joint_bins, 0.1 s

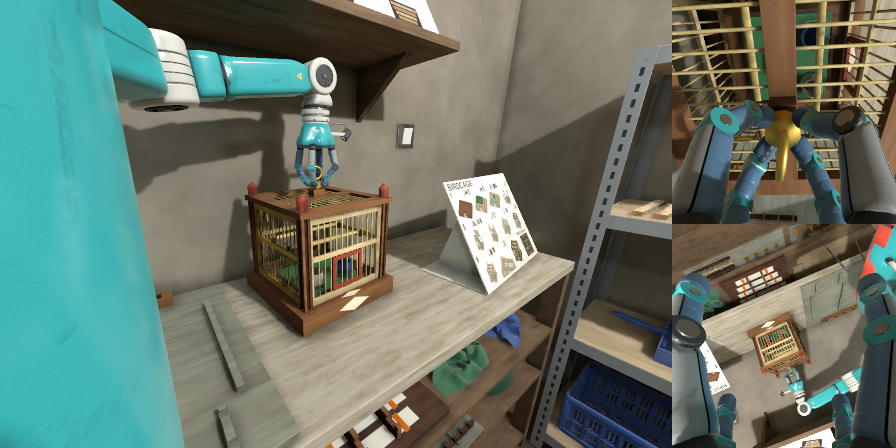R joints 62 63 -20 109 124 -97 -48, 368 -203 435, -15 62 -77, -39 68 62, 126, tips 0 -73 123, 72 0 123, 0 72 123, -72 0 123. L joints 52 84 -42 70 -91 98 -45, 446 609 277, 0 2 -100, 73 -68 -2, 21, tips 0 17 122, 18 0 123, 0 -17 123, -16 0 122. Torso joints 512. Base. Head 55 16. Camera 130 76 353, 55 79 -28, 82 -57 0

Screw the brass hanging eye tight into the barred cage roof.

128 128 128 128 128 128 128 255 128 128 128 128 128 128 128 128 128 128 128 128 128 128 128 128 129 128 87 12 128 128 128 128 128 128 128 128 128 128 128 128 128 128 128 128 128 128
